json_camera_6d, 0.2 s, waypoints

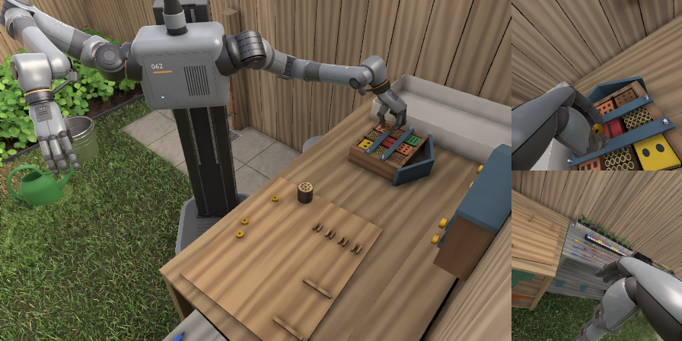R -486 -47 954, 6 73 68, 37 62 -69, 96, tips 17 -13 122, 29 106 123, 6 107 125, -18 107 121. L 481 -159 1319, 3 74 67, -85 -34 41, 16, tips 17 -29 123, 25 -60 124, 6 -63 124, -14 -43 56. Base. Camera 946, -5 -73 -68
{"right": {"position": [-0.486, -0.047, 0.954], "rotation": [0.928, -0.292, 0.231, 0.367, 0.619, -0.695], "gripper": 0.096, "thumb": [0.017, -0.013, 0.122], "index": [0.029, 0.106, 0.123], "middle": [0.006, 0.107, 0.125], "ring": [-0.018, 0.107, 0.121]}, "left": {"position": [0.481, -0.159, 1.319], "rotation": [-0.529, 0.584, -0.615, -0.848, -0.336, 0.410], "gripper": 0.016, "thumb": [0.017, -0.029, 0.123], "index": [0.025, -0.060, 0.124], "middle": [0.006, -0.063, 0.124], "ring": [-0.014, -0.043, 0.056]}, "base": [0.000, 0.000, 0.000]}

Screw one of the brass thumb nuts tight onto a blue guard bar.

{"right": {"position": [-0.486, -0.047, 0.954], "rotation": [0.928, -0.291, 0.231, 0.367, 0.619, -0.695], "gripper": 0.096, "thumb": [0.017, -0.013, 0.122], "index": [0.029, 0.106, 0.124], "middle": [0.006, 0.107, 0.125], "ring": [-0.018, 0.107, 0.121]}, "left": {"position": [0.512, -0.189, 1.349], "rotation": [-0.390, 0.634, -0.668, -0.920, -0.234, 0.315], "gripper": 0.001, "thumb": [0.019, -0.044, 0.119], "index": [0.024, -0.052, 0.122], "middle": [0.006, -0.056, 0.121], "ring": [-0.013, -0.042, 0.056]}, "base": [0.000, 0.000, 0.000]}
